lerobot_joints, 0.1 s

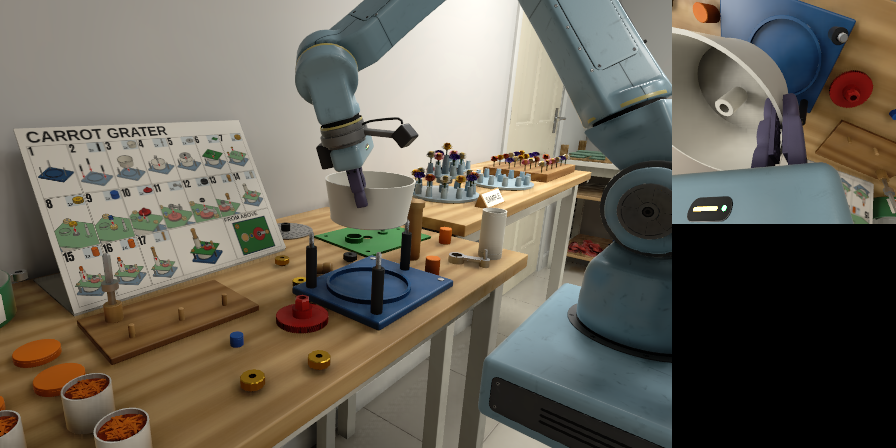R joints 7 28 46 114 -51 78 6, 418 157 174, -15 -26 -95, -46 87 -16, 4. Torso joints 507. Camera -3 691 328, 64 -72 -28, -75 -67 2
{"j1.pos": 6.7, "j2.pos": 28.1, "j3.pos": 45.8, "j4.pos": 114.0, "j5.pos": -50.6, "j6.pos": 78.2, "j7.pos": 6.1, "grip.pos": 5, "t1.pos": 507.5}

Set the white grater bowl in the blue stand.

{"j1.pos": 2.6, "j2.pos": 30.7, "j3.pos": 45.3, "j4.pos": 117.2, "j5.pos": -49.6, "j6.pos": 73.1, "j7.pos": 15.1, "grip.pos": 0, "t1.pos": 507.5}
